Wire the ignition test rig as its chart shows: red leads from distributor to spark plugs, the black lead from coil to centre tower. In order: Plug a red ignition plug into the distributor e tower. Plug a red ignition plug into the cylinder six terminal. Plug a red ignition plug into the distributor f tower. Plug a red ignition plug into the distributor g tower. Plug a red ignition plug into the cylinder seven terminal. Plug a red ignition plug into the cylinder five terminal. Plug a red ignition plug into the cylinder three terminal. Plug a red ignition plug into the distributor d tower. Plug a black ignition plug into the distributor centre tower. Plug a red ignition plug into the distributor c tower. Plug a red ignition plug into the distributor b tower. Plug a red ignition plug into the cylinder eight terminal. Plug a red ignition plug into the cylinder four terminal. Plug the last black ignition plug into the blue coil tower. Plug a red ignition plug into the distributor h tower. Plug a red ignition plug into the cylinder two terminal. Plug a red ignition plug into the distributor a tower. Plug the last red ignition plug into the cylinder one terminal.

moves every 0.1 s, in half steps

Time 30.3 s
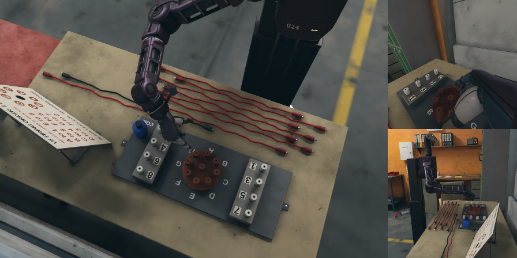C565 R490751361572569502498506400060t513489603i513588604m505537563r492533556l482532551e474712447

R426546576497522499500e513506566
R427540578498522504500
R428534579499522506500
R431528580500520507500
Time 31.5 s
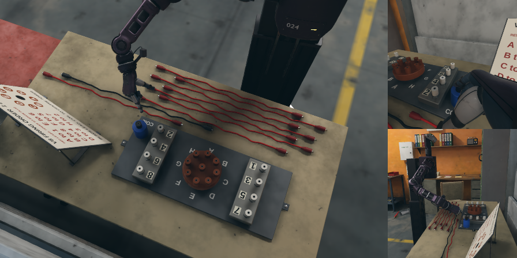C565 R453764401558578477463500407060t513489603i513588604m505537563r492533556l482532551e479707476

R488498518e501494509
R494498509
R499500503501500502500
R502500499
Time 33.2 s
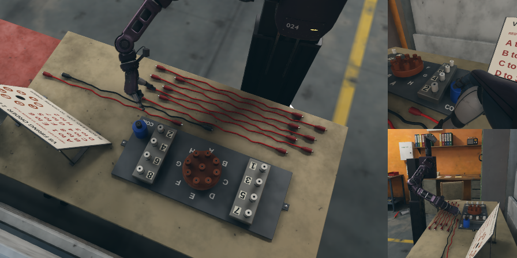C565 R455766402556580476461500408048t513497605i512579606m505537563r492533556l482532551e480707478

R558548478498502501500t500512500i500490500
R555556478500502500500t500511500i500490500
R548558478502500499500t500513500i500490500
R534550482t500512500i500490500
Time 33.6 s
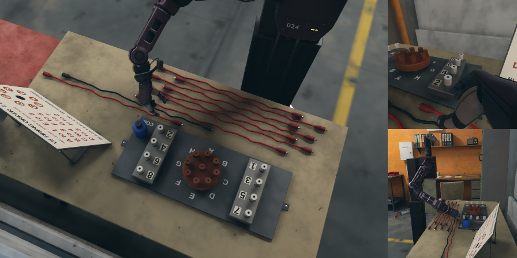C565 R465778398556579476461500408027t513512605i513566606m505537563r492533556l482532551e485713478

R522538486t500510500i500495500
R513522491t500501500i500494500
Rt500502500
Rt500503499i500494499m500500499l501500499
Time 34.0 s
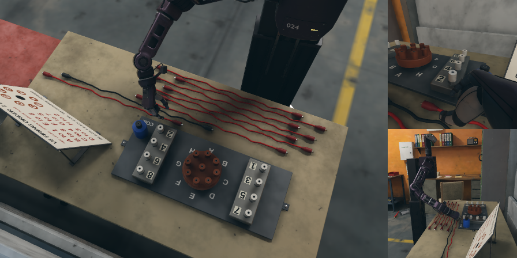C565 R467782397556579476461500408018t513517605i513560606m505537563r492533556l482532551e486717476

Rt501512498i501487497m500500498r500500498l501501498
Rt500501500i499500500m501500500r500501500l500501500
R508502497i500502500m500500501
R517506493t500504499i501495499m500499500r500501500l500499500
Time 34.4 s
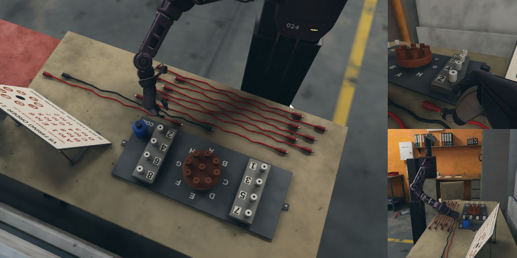C565 R468782397556579477461500408013t513521604i513556605m505537562r492534555l482533550e486717476

R528514488t500502500i500499500m500500501r500499500e503504498
R536520486t501509498i501492498m500500499r500500499l500500499
R538526484498498501500t499498501i499503501m500500501r500500501l500500501
R533530485t499498501l500500501
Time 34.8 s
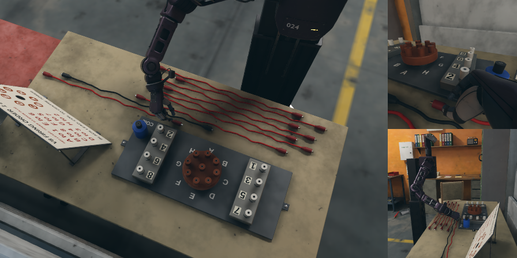C565 R475786394556579476462500408006t513525604i513552605m505536562r492534555l482533550e488719475

R526530488500500500500r500500501
R519528492
R514522496
R508516497
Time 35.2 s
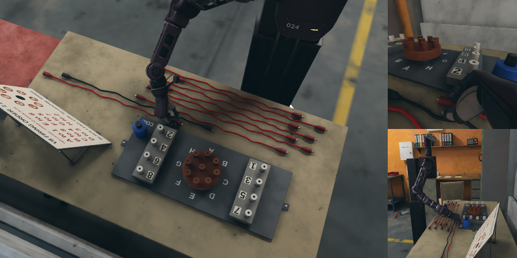C565 R478792393556579476461500408010t512523605i513555605m505536563r492534556l482532550e491723473

R503510498
hold
hold
hold
hold
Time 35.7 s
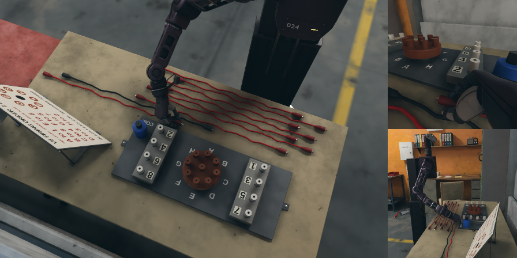C565 R478793393556579476461500408010t513523605i513555605m505536563r492534556l482532550e491724472

Rt500506500i500495500
R502502499
Rt500505500i500495500
Rt500505498i501494498m500500499r500500499
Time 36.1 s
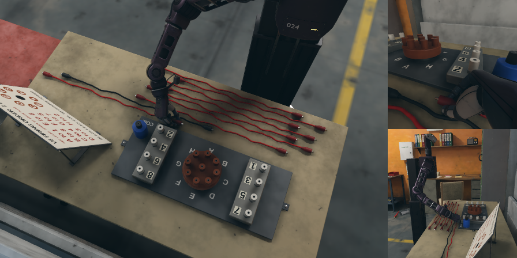C565 R478793393556579476461500408005t513526605i513553606m505536563r492534556l482532550e491724472

Rt501515494i503485494m500500498r500500498l501501498
Rt502524489i504476489m500500497r500500497
Rt502520493i503483493m500500497l501500498
Rt501511496i501490496m500500497r500500498l501500498
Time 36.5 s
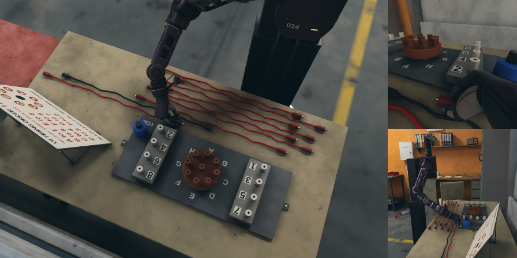C565 R478793393556579476461500408003t513528604i515551605m505536560r492534553l483533548e491724472

R502496499t501511497i500489496m500500497r500500498
R502488499r500500498l500500498
R503476498499498503500m500500497r500500498l500500498
R505464497500498507500
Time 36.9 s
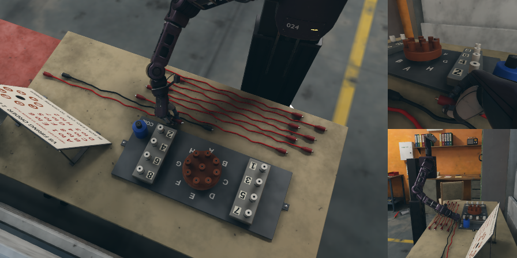C565 R478790393555580477462499407004t513527604i514552605m505536556r492534551l482533546e491723473

R506454491501496516500m500500497r500500498l500500498
R511446483500494522500t502513496i501488496r500500498
R515446476501492526500m500501498l500501498e445428503
R519450471501490531500t502516495i502485495r500501498e435420486
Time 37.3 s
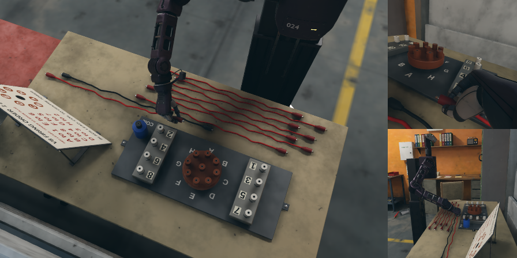C565 R480780389543588479467494406004t513527604i513552605m505537553r492534549l482534544e483712477

R523456466501488531500t502518493i503482493m500501499e456446481
R524458457499484534500t502520492i504480492l500501499e500504493
R524460450498484540500t502518493i503482493r499501499e529548500
R523464448500486546500t501510497i500488496e534560489
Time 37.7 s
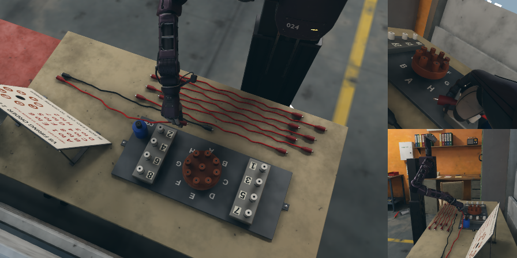C565 R483773382525595482478487403003t513529604i518552606m505538553r492535547l482535543e480710475

R522468447501486548500r500501500e528556474
R520470443501484548500t503511497r500501500e520550462
R522474442501482548500
R523476441501482548500
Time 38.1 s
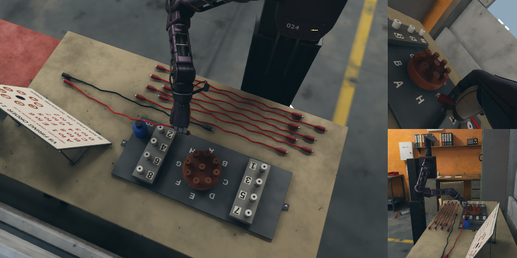C565 R487766370490598482496482402005t515527605i513552605m505538553r491536547l482535542e485721468

R523478441501482548500
R522480440500482546500
R522480440500482546500t499511496i501489496
R522482440501482545500
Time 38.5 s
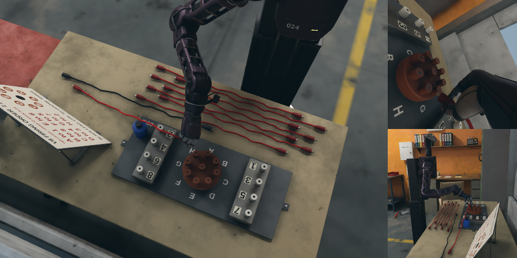C565 R490762358462590479514483402005t516527604i513552605m505538553r491536547l482535542e488728456

R522486440501480545500
R520488441501480545500
R520490441501482545500
R520492441501482540500
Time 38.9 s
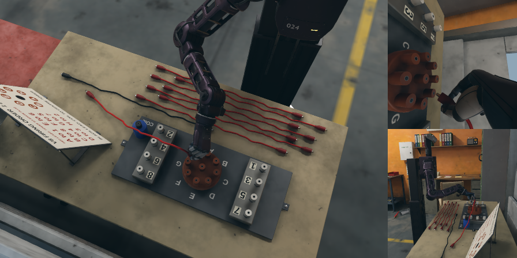C565 R493760347441576474529490405005t516527604i513552605m505538553r491536547l482535542e492732444

R519496439501482538500t498511496
R519498439501486531500
R520500443501488526500t498513496i502487496
R518500454499492517500t499515495i503485495
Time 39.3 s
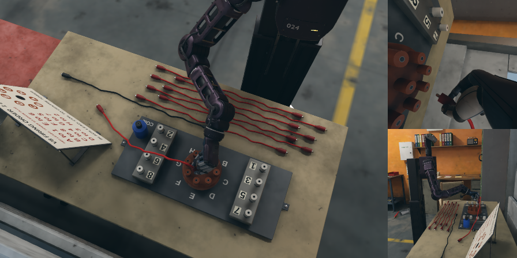C565 R497759333427560467541499409004t514527604i513552605m505538553r491536547l482535542e496734432

R514502464501494512500t498513496i502487496
R508500480t499511497i502488496
R506500494499498503500
hold
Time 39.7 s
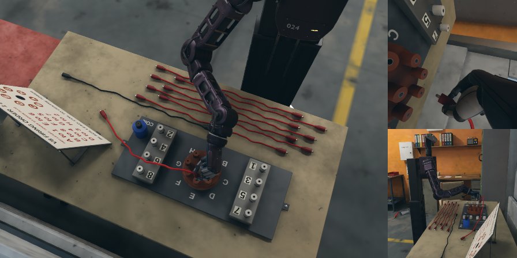C565 R498759330426558465542500409005t513527604i513552605m505538553r491536547l482535542e498735428

hold
hold
hold
hold
R501500502
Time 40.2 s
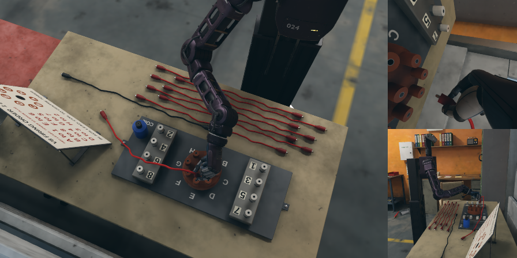C565 R498759330426558465543500410005t513527604i513552605m505538553r491536547l482535542e498735428

hold
hold
hold
hold
hold
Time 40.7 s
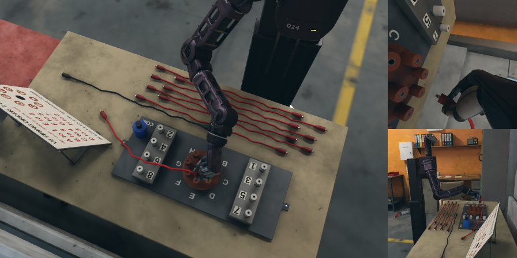C565 R498759330426558465543500410005t513527604i513552605m505538553r491536547l482535542e498735428

hold
hold
hold
hold
hold
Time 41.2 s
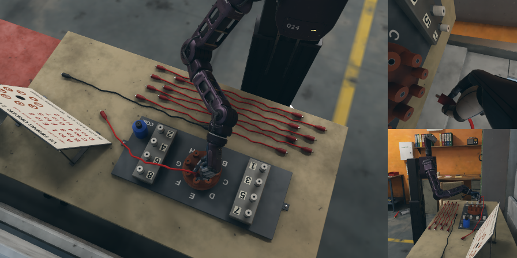C565 R498759330426558465543500410005t513527604i513552605m505538553r491536547l482535542e498735428

hold
hold
hold
hold
hold
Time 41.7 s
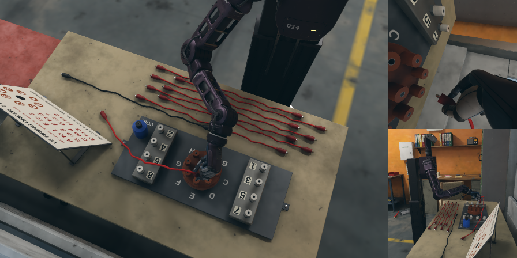C565 R498759330426558465543500410005t513527604i513552605m505538553r491536547l482535542e498735428

hold
hold
hold
hold
